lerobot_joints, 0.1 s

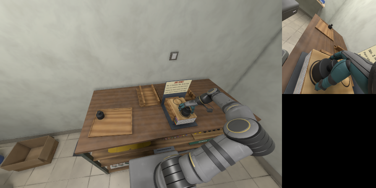R joints 88 47 55 85 0 72 -100, 394 -259 131, 0 0 -100, 50 87 0, 73, tips 13 -4 105, 18 81 106, 4 81 105. Torso joints 577. Base. Camera 22 144 696, 73 -13 -67, -17 -99 0
{"j1.pos": 87.6, "j2.pos": 46.5, "j3.pos": 55.0, "j4.pos": 84.7, "j5.pos": -0.3, "j6.pos": 72.3, "j7.pos": -100.4, "grip.pos": 90, "thumb_x.pos": 12.8, "thumb_y.pos": -4.4, "thumb_z.pos": 104.5, "index_x.pos": 18.4, "index_y.pos": 81.2, "index_z.pos": 105.5, "middle_x.pos": 3.6, "middle_y.pos": 80.9, "middle_z.pos": 105.3, "t1.pos": 576.7, "forward.pos": 0.0, "left.pos": 0.0, "turn_left.pos": 0.0}

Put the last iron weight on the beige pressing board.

{"j1.pos": 88.0, "j2.pos": 45.1, "j3.pos": 55.7, "j4.pos": 83.8, "j5.pos": 0.5, "j6.pos": 74.2, "j7.pos": -99.7, "grip.pos": 88, "thumb_x.pos": 12.7, "thumb_y.pos": -2.9, "thumb_z.pos": 104.5, "index_x.pos": 17.4, "index_y.pos": 81.2, "index_z.pos": 105.6, "middle_x.pos": 3.7, "middle_y.pos": 81.5, "middle_z.pos": 105.3, "t1.pos": 576.8, "forward.pos": -0.1, "left.pos": -0.1, "turn_left.pos": 0.0}
